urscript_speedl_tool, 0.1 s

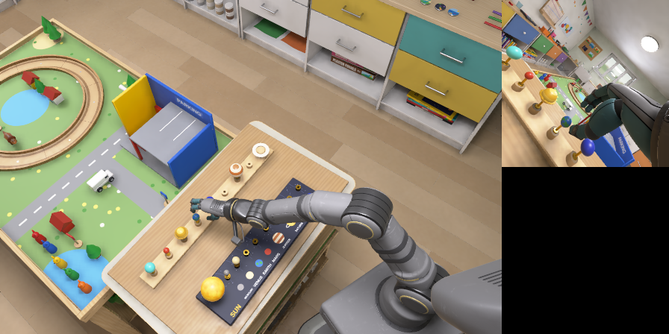R -186 1094 528, -44 88 19, -81 -48 33, 36, tips 13 15 105, 18 64 105, 4 63 105. Base. Camera 1970, -3 85 53, 100 4 0

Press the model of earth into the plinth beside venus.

speedl(in_tool([-0.004, 0.003, 0.015, 0.00, 0.00, 0.00]), a=5)
rq_move(140)
set_thumb([0.000, 0.000, 0.000])
set_index([0.000, 0.000, 0.000])
set_middle([0.000, 0.000, 0.000])
set_base([0.000, 0.000, 0.00])
